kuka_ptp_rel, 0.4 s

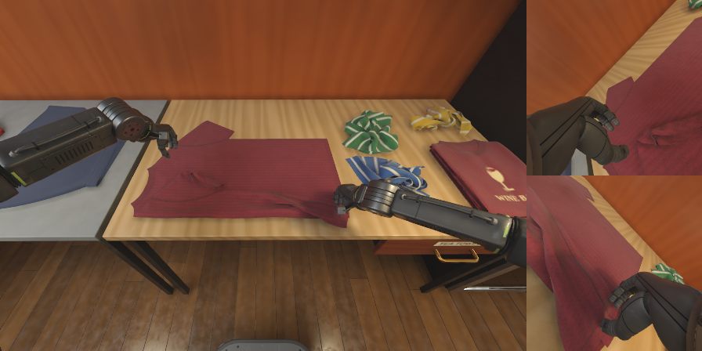R joints 57 59 -85 108 32 -50 62, 513 -240 800, 0 0 -100, 99 11 0, 26, tips 13 20 104, 18 58 105, 3 58 105, -11 59 102, -24 61 92. L joints 79 54 -86 88 63 -53 36, 625 279 932, 0 -1 -100, -100 10 0, 31, tips 12 -18 105, 18 -61 105, 3 -61 105, -10 -62 102, -24 -63 92. Torso joints 713. Base. Head 0 49. Camera 132 0 1381, 66 0 -75, 0 -100 0

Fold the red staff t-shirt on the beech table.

R: PTP_REL {A1 -0.35, A2 -0.22, A3 -0.04, A4 -0.38, A5 -0.41, A6 0.29, A7 0.18}
R: GRIP(0.0)
R: SET_thumb({thumb_x 4.0, thumb_y 35.3, thumb_z -16.2})
R: SET_index({index_x -1.0, index_y -20.5, index_z -6.7})
R: SET_middle({middle_x 0.1, middle_y -11.2, middle_z -3.6})
R: SET_ring({ring_x 0.0, ring_y -5.9, ring_z 0.0})
R: SET_little({little_x 0.9, little_y -5.9, little_z 0.0})
L: GRIP(31.0)
